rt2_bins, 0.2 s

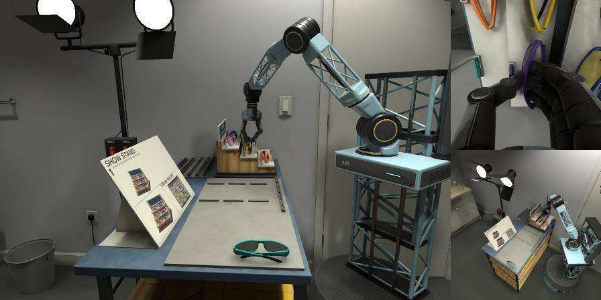R 277 -624 158, 3 -4 -100, 81 -59 5, 3, tips 0 -16 176, 30 12 178, 0 10 177, -30 12 178. Base. Camera 1189 709 452, -47 -85 -22, -87 49 -3

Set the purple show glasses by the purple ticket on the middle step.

0 128 128 128 128 128 128 255 128 123 130 128 131 129 128 128 128 128 131 129 128 128 128
